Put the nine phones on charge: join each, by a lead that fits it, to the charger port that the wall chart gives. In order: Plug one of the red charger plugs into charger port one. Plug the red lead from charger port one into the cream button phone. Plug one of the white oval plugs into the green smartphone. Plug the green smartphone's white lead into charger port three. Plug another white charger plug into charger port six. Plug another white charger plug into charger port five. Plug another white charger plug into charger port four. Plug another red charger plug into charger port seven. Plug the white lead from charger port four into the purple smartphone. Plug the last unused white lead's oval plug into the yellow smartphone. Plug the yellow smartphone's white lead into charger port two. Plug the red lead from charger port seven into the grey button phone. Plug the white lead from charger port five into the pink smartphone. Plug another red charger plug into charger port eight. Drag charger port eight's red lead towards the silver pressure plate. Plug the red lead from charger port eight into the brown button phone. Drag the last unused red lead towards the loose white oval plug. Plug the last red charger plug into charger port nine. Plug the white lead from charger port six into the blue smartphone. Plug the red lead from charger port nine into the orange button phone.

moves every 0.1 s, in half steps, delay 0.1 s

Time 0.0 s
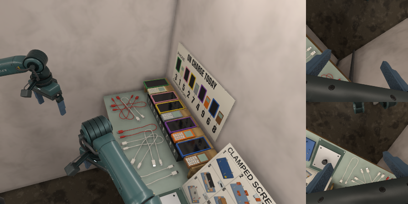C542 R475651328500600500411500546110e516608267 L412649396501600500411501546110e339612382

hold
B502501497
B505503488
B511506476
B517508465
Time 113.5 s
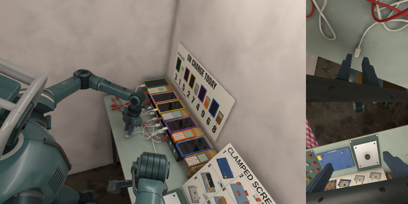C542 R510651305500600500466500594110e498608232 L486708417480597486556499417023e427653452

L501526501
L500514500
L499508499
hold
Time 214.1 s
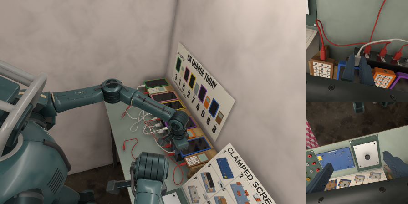C542 R509651305501600500466500594110e498609232 L545693382511599504466501594011e471634412

hold
L504504501500500500500
L503504503500500497500
hold
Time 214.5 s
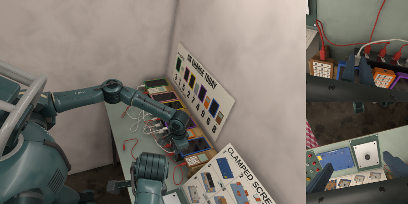C542 R509651305500600500466500594110e498609232 L545693382510599503466500594011e471634412

hold
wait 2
L503502503
L501500501500498500512
hold
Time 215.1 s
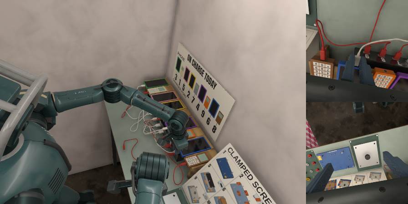C542 R510651305500600500466500594110e498609232 L545693382512599503466501594011e470634413

L500500500
hold
hold
L497494500
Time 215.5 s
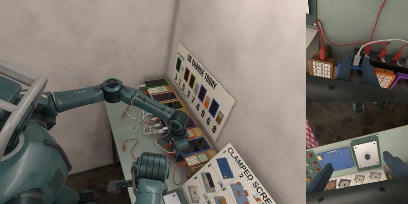C542 R510651305500600500466500594110e498609232 L545693382512599503465501594023e470634413

L493488498500502500500
L480474500500512497500
L462464501500524497500
L436470509501544496500
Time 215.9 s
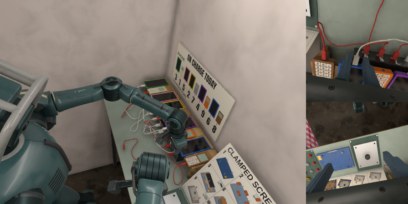C542 R510651305500600500466500594110e498609232 L542688382513599503471501596023e467631419

L418480516502564493500
L408490522500572492500e426494591
L405498525499574493500e416498586
L405506525497574494500
